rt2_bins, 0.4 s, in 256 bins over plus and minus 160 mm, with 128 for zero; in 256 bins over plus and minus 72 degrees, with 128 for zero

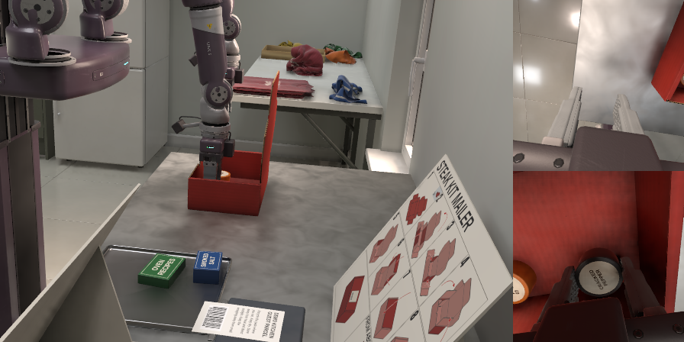R 400 -64 39, 0 0 -100, 0 -100 0, 52. L 377 237 151, 0 1 -100, 0 -100 -1, 40. Base. Camera 611 -1359 526, -8 94 -32, 99 11 6

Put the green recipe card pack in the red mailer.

0 128 128 123 128 128 128 83 128 128 128 128 128 128 146 128 128 128
